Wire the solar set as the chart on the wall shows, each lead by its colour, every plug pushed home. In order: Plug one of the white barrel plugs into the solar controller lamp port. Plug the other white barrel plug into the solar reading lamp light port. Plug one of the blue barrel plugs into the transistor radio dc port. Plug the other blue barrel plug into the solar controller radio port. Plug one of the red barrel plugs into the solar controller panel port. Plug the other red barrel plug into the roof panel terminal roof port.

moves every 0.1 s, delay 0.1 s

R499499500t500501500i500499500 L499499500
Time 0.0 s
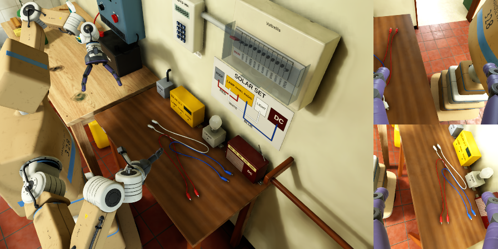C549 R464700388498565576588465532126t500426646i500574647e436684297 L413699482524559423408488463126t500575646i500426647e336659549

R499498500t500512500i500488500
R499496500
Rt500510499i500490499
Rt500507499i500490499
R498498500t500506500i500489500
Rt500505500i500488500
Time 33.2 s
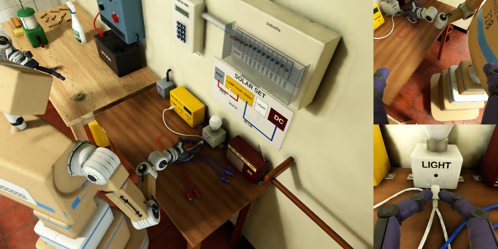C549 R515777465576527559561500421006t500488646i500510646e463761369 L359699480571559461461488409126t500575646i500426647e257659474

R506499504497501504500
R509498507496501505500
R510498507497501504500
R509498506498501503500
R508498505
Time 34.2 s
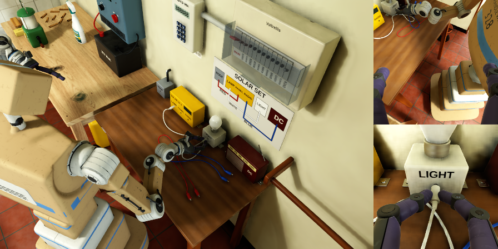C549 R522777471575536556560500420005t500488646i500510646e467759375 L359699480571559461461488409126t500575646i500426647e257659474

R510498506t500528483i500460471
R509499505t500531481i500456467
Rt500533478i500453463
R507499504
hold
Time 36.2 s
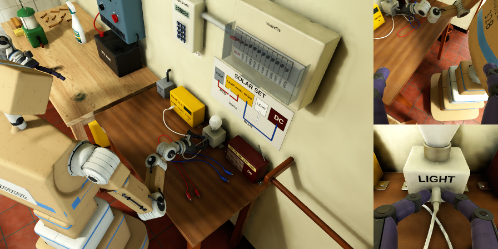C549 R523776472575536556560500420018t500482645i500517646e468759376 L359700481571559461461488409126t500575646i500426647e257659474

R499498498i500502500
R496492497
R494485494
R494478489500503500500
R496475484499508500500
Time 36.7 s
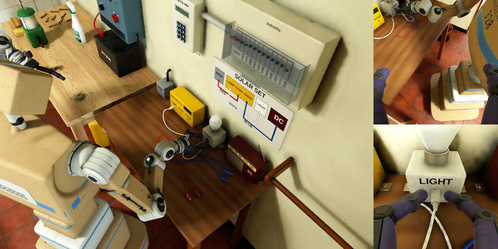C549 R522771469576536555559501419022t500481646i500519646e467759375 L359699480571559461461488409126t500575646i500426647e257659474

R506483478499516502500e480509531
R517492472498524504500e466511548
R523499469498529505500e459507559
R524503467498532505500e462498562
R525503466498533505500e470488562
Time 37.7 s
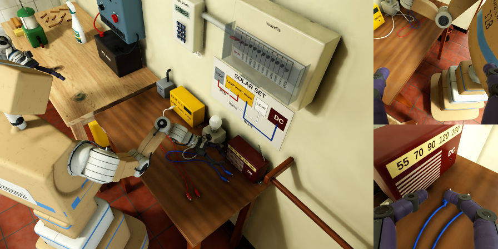C549 R544770436581551471466500406021t500481646i500519646e450749424 L359699481571559461461488409126t500575646i500426647e257659474

R511513484501515503500e511477521
R504513493e503489511
R501507498500502500500
hold
hold
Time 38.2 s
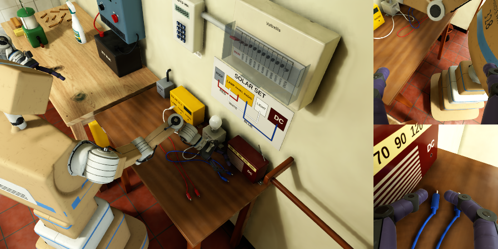C549 R547775432575553460453500412021t500481646i500519646e452743430 L359699481571559461461488409126t500575646i500426647e257659474

R500499498
hold
R500501499499500498500
R500504499497500494500e494502500
R501507498495500491500e491503500
R501510498494500488500e492503499
R501514499494499487500e498502498
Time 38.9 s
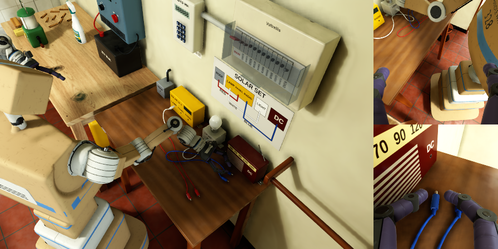C549 R547777432580543458453500412021t500481646i500519646e449744429 L359700481571559461461488409126t500575646i500426647e257659474

R500517499494499489500e505499499
R500516498496500492500
R500509499499500496500
R500507498i500501501
R500502498i500501501
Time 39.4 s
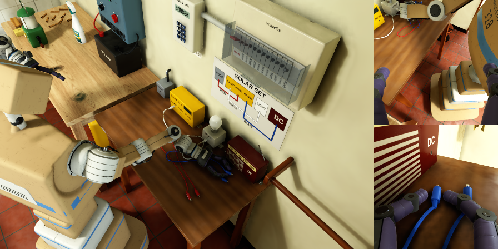C549 R548784432585527455454500411021t500481646i500518646e452744429 L359700481571559461461488409126t500575646i500426647e257659474

hold
Rt500499501
Ri500502501
hold
hold
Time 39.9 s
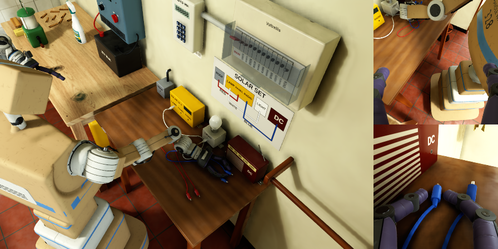C549 R547784432585527456454501411021t500481646i500519647e452744429 L359700481571559461461488409126t500575646i500426647e257659474

hold
Ri500502500
hold
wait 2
Rt500498500
hold
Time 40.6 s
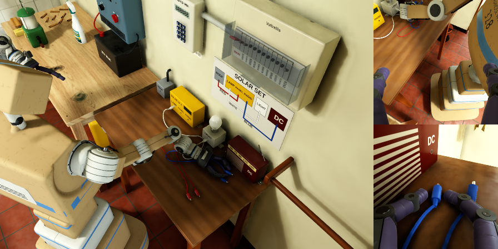C549 R548784432585527456454501411021t500481646i500519647e452744429 L359700481571559461461488409126t500575646i500426647e257659474

hold
Rt500503500i500498500
Rt500504500i500496500
Rt500505500i500495500
Rt500505500i500495500
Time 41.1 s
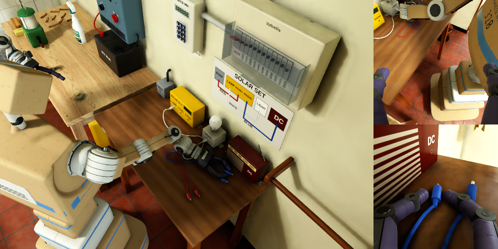C549 R548784432585527456454501411017t500483646i500517647e452744429 L359700481571559461461488409126t500575646i500426647e257659474

Rt500505500i500494500
Rt500506500i500494500
Rt500506499i500493499
Rt500505498i500493497
Rt500519491i500472486
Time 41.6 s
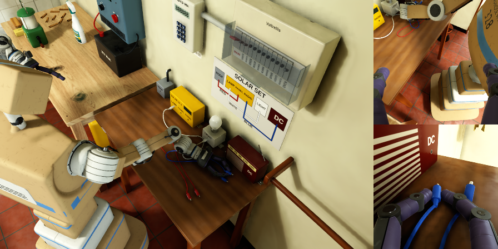C549 R547784432585527456454501411009t500488647i500514648e451744429 L359700481571559461461488409126t500575646i500426647e257659474

Rt500531481i500456469
R500500498t500536475i500450460
R500494498i500451460
R500486498
R501476496500498500500t500530481i500455467
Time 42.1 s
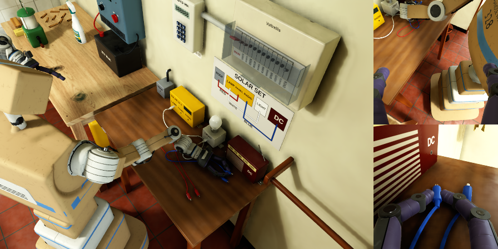C549 R548781432585528456454500411005t500491645i500512647e450744429 L359700481571559461461488409126t500575646i500426647e257659474

R501470494500495500500t500525486i500461475
R502477489500488500500t500520490i500468482
R504487484500479500500t500518492i500471485
R505494481500474500500t500522488i500466480
R506496479501471499500t500526485i500461475
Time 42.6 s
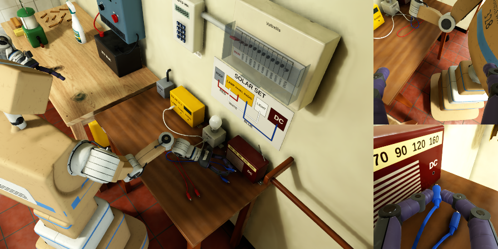C549 R549773426594529481480500402006t500489646i500512647e439759410 L359699480571559461460488409126t500575646i500426647e257659474

R507496478501470499500t500529482i500458471
R507496479500470499500t500532479i500454466
R507497478500470499500t500534476i500451460e514505405
R507499478500470500500
R508500479500471501500
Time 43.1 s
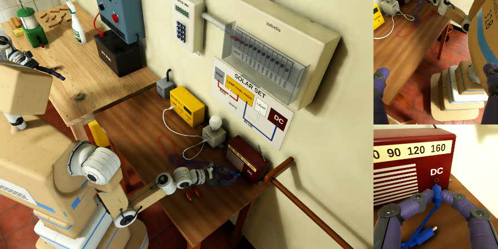C549 R553771417591528532533500406005t500491645i500512647e442766365 L359699480571559461460488409126t500575646i500426647e257659474

R508501479500471501500t500533477
R509505487501476501500
R512509495501483501500
R512509500501491501500t500530481i500454466
R509508502t500527484i500458471
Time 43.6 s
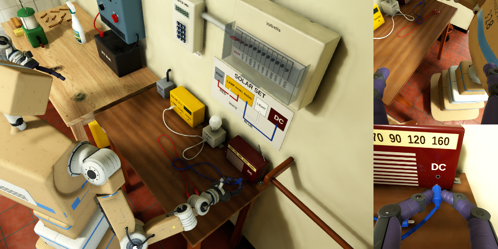C549 R558776413573529562565500424005t500491645i500513647e456755345 L359699480571559461461488409126t500575646i500426647e257659474

R505504502t500522488i500465479
Rt500516493i500472486
hold
Rt500517492
hold
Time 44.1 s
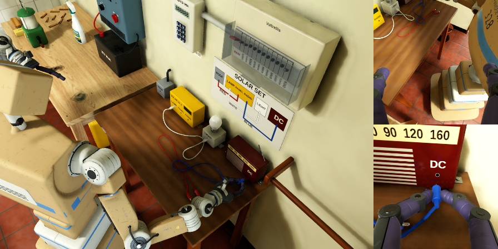C549 R559777414573529562565500424006t500489646i500512647e458755346 L359699480571559461461488409126t500575646i500426647e257659474

hold
R499499500
R500499500
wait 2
R499498500
hold
R502498502500502500500
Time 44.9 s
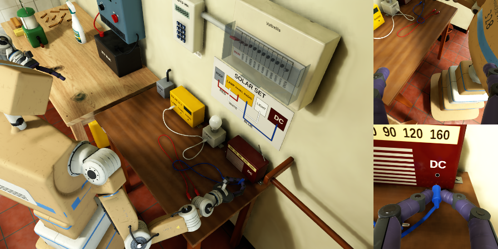C549 R559777414573529562565500424006t500489646i500512647e458755346 L359699480571559461461488409126t500575646i500426647e257659474

R505498505500504500500
R507498507500505500500
R507499507500504500500
R506498506
R506498505
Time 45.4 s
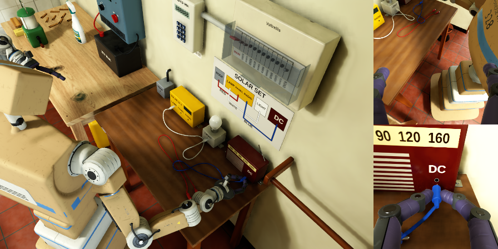C549 R562777417576529558560500420006t500489646i500512647e459757351 L359699480571559461461488409126t500575646i500426647e257659474

R506498504
R506498504
R506498504
R507498505t500521489i500469483
R508498506t500525486i500464478
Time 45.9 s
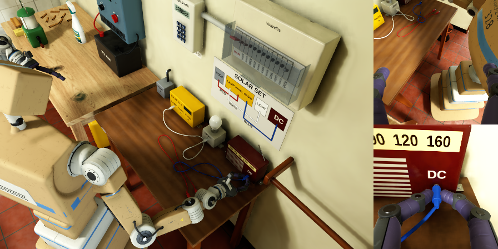C549 R565777419576529558560500420006t500490646i500513647e462757353 L359699480571559461461488409126t500575646i500426647e257659474

R509498507t500527483i500459473
R509498507t500529482i500455468
Rt500532479i500452463
R508497506501500499500t500532478i500450460
hold
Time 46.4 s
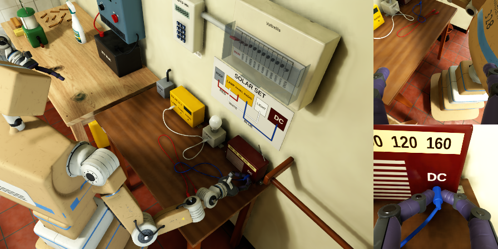C549 R566777420576530557560500420005t500491644i500513647e463757354 L359699480571559461461488409126t500575646i500426647e257659474

R505497504i500450461
Rt500528482i500455468
R503497502t500513494i500478490
R500498500t500499500i500500501
R500498500t500497500i500502500
R500498500t500496500i500504500
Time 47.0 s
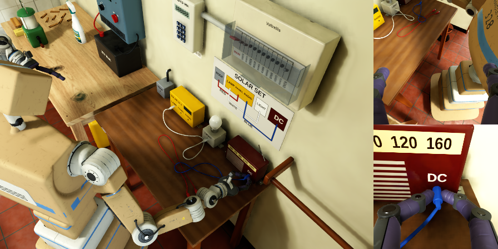C549 R566777420577529557560500420009t500490645i500515648e463757354 L359699480571559461461488409126t500575646i500426647e257659474

Rt500492501i500505499
Rt500493501i500505499
Rt500495501i500503499
Ri500501500
hold
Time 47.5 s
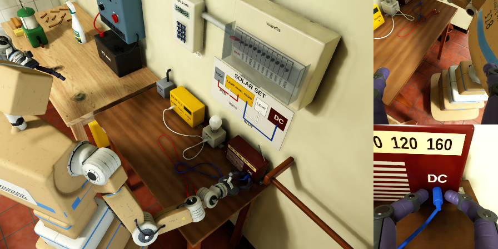C549 R567777420577529558560501420023t500481646i500520646e463757354 L359699480571559461461488409126t500575646i500426647e257659474

R498499499t500499500i500499500
hold
hold
hold
R497491497t500501500i500497499
R492483495t500505499i500492498
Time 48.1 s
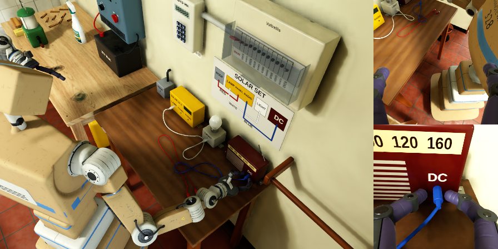C549 R566776420577529558560501420022t500480646i500519646e462757353 L359699480571559461461488409126t500575646i500426647e257659474

R484477495500498500500t500502499i500496499
R476474498499495501500t500499501i500502501
R467479508498490502500e496491479
R460486519498485502500t500498501e499490481
R456492525498483503500e500491485
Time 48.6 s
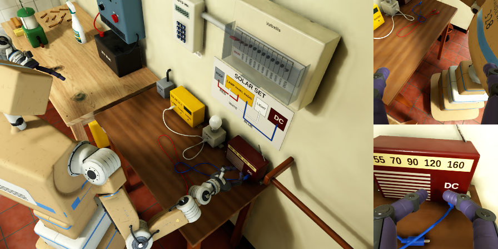C549 R551766422568532566570500429021t500481646i500518646e459754344 L359699480571559461461488409126t500575646i500426647e257658474

R453493526498482503500e503491487
R452494527497481503500
R452494527497481503500
R453493527497481502500
R453493527497481502500
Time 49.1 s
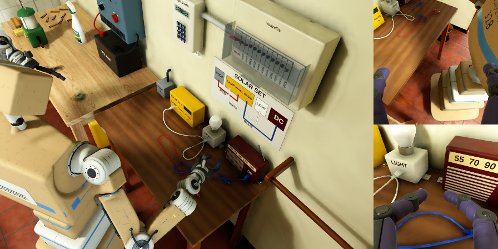C549 R526763437542538582589501454021t500480646i500519646e461750339 L359699480571559461461488409126t500575646i500426647e257659474

R453493527496481502500
R453494527496481502500
R453493527496481502500
R454493527497481502500
R454493527497482501500
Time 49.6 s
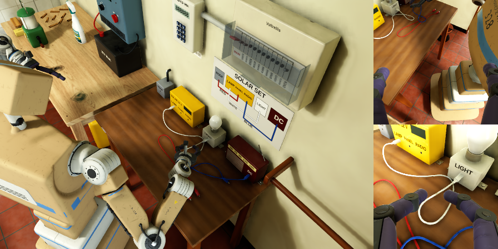C549 R498760454508546588599502490022t500480646i500519646e472745343 L359699480571559461461488409126t500575646i500426647e257659474

R453493528496482501500
R453493528496481500500
R457493526496482500500
R466494519497486500500
R477495513498490500500
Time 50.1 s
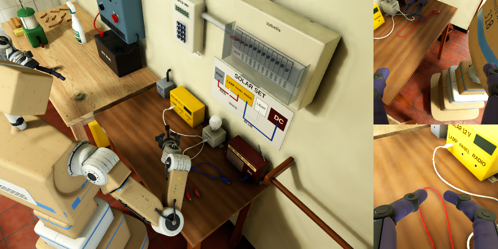C549 R477758466485552584599502517022t500480646i500519646e486740357 L359700481571559461461488409126t500575646i500426647e257659474

R487497507
R495498502
hold
hold
R500499499500499500500 L499497499t500495500i500506500
L499496499t500488500i500512500
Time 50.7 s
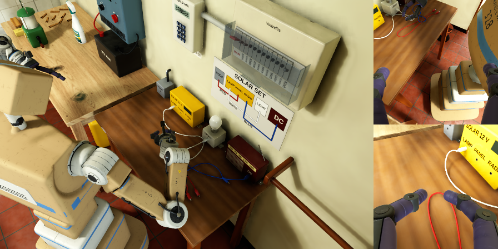C549 R473758468481553583598502522022t500480646i500519646e488740360 L359699480571559461461488409126t500574646i500426647e257659474

Lt500488500i500512500
Lt500490500i500511500
Lt500493500i500511500
Lt500495500i500511500
Lt500495500i500511500
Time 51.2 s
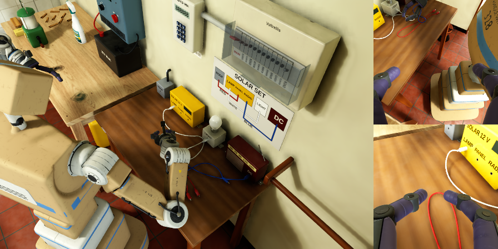C549 R473758468480553583597502522022t500480646i500519646e488740360 L359699480571559461461488409096t500558646i500445647e257659474

Lt500494500i500511500
L499498498t500493500i500511500
Lt500492500i500511500
Lt500492500i500512500
Lt500492500i500512500
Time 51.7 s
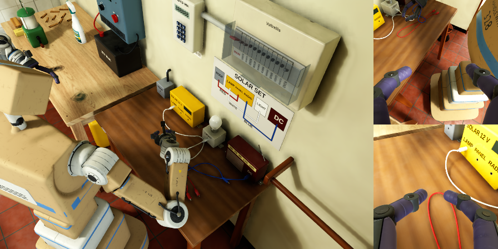C549 R473758468480553583597502522022t500480646i500519646e488740360 L359699480571559461461488409069t500547646i500461647e257659474

Lt500492500i500512500
Lt500491500i500512500
Lt500488500i500506500
Lt500488500i500505500
Lt500487500
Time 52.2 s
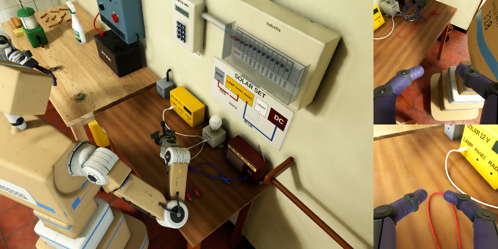C549 R473758468480553583597502522022t500480646i500519646e488740360 L359699480571559461461488409039t500532647i500477647e257659474

Lt500495498i500510497
Lt500485494i500525490
Lt500498500i500499500 B500499498
B501495490
B502490479
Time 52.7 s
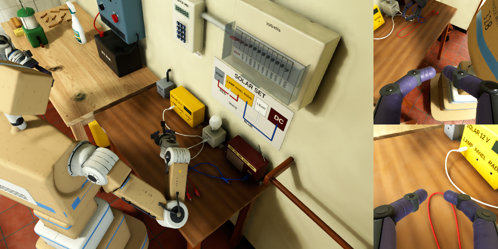C549 R474758467481553583598502522022t500480646i500519647e489740358 L360699480571559461460488409013t500519644i500489644e258659475

R501499499 B503485467
B504480456
B505475446
B505472440
B506468433
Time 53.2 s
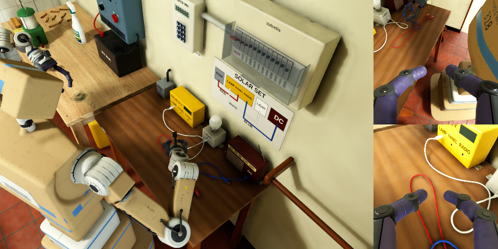C549 R494757448494553585600502506022t500480646i500519647e491740335 L383699478564559450446488417025t500522646i500480646e285658490

B506466428
B506464422
B506464422
B506463420
B506464423
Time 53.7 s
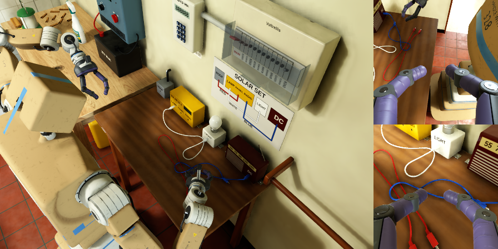C549 R520757405517553583598502478022t500480646i500519647e487739296 L423699465547559435425488435025t500522646i500480646e333659504

B505466428
B505468431
B505472440
B505476448
B504479456
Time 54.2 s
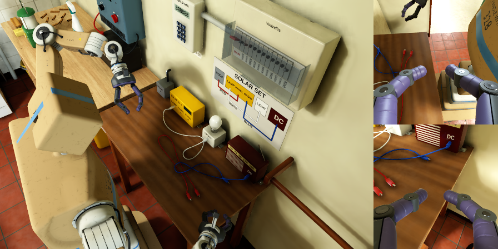C549 R534757360538553576589502454022t500480646i500519646e474740266 L454698443529559425411488456026t500522646i500480646e375659504

B503485468
B502490479
B501495490
hold
hold
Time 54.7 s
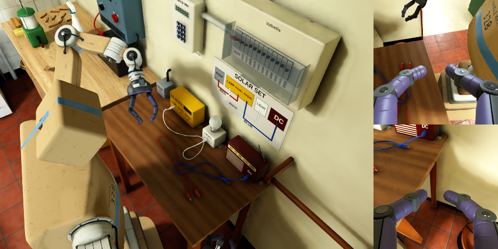C549 R536758344545553572585502447022t500480646i500519646e470740258 L464698434522559423408488464026t500522646i500480646e387659502

hold
hold
L507498500498493507500e507502502
L515496501496485515500e514505503
L522494501493478521500e519508504
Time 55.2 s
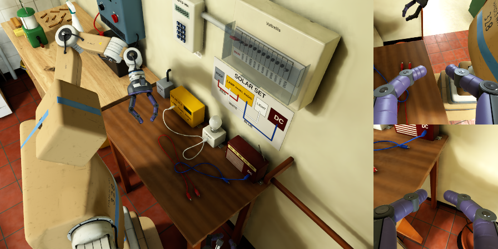C549 R536758345545553572585502447022t500480646i500519646e470740258 L467698434524559423414477455026t500522646i500480646e390659503

L525492501492475524500e521504501
L526490500491474526500e521498498
L525490499490474525500e519495495
L525490498488473525500e518495495
L526489498487473525500
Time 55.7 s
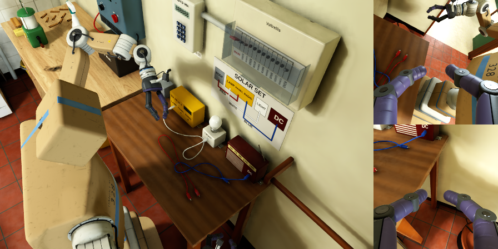C549 R536758345544553572585502447022t500480646i500519647e470739258 L480694435531560426458439433026t500522646i500480646e400659502

L525489497487474524500
L525489497486474525500
L524489496485474525500
L524490496484475525500
L524491496483475525500
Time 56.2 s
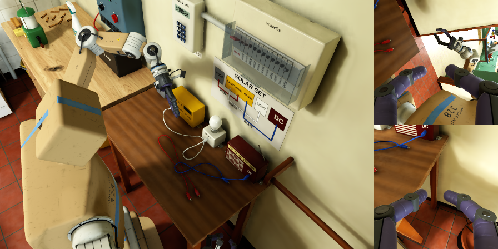C549 R536758345544553572585502447022t500480646i500519646e469739258 L495689433539557428523418448026t500522646i500480646e411658499

L523492495483475525500
L522493495482475525500
L522494495481475525500
L522495495480475525500
L522497494479475526500
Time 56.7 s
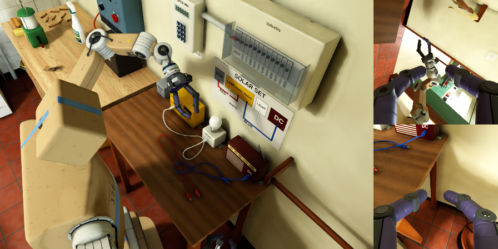C549 R536758345544553572585502447022t500480646i500519647e469739258 L510685430547553429577436503026t500522646i500480646e421661496

L520499494479476526500e517507494
L520501495478476526500e516507494
L517501496480479522500
L513503497482482519500
L514506497480481522500
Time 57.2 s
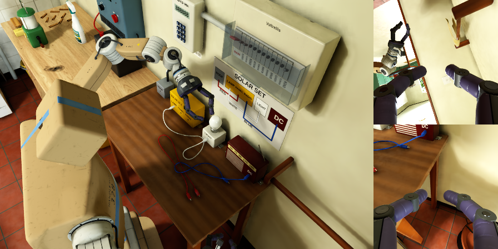C549 R536758345544553572585502447022t500480646i500519647e469739258 L520686427553548430584485553026t500522646i500480646e429665493

L516509497477479524500
L517513497475477527500
L517515498475476527500
L513515498477479524500
L510515499479482521500
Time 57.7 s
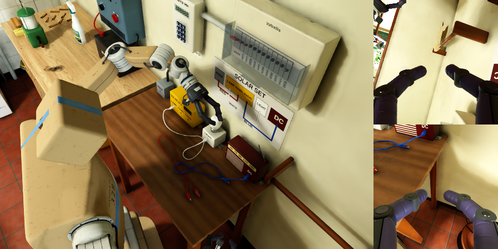C549 R536758345544553572585502447022t500480646i500519646e469739258 L529693426558545432554542573026t500522646i500480646e436674492

L510520500478481522500
L512525500475479524500
L510525500476480523500e507521498
L508525500478482522500
L507530501476481523500
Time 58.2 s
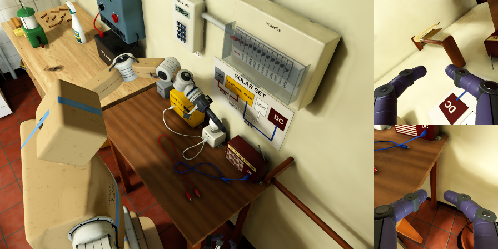C549 R536758345544553572585502447022t500480646i500519646e470740258 L536705426564542436502582556026t500522646i500479646e440686491

L508537501473478526500
L506536502475480524500
L504536502477481522500
L503541502476480523500
L503549502473478526500
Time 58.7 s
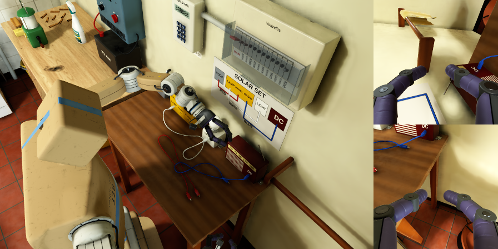C549 R536758345544553572585502447022t500480646i500519647e470740257 L540725426568543440450586506026t500522646i500479646e442703490

L501547502474479524500
L499544502477480522500e498529492
L497550502476479524500e497530490
L496559502472476526500e495536487
L495557502474477524500
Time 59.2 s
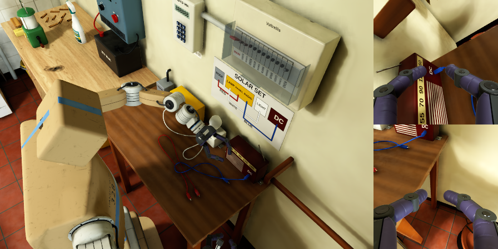C549 R536758345544553572585502447022t500480646i500519646e469740258 L541757427569549447428537441026t500522646i500479646e440721485

L493548501478481521500
L493535500484486516500
L495525500489490511500
L497513501495494505500
hold
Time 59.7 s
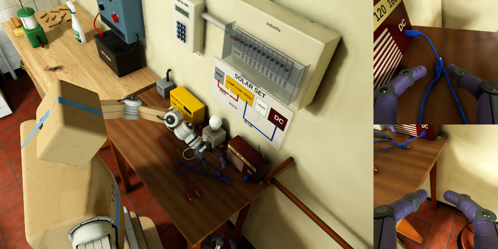C549 R536758345544553572585502447022t500480646i500519647e469740258 L538775427568553450441500420026t500522646i500479646e437732479

L498499501500500500500
hold
L499498500
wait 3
L499497501
hold
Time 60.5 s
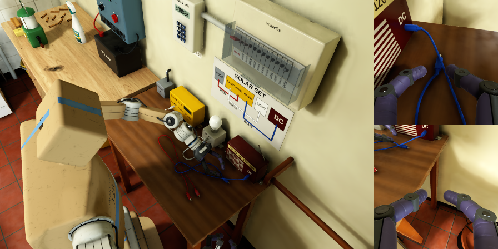C549 R536758345544553572585502447022t500480646i500519647e469740258 L538775428568553450441500420026t500522646i500479646e437732479

hold
L499499500
hold
L498501502498500498500t500498499i500503499
L498504505496499494500t500492498i500510497
L498509507493499490500t500497499i500504499
L498513508491499487500t500493498i500511497
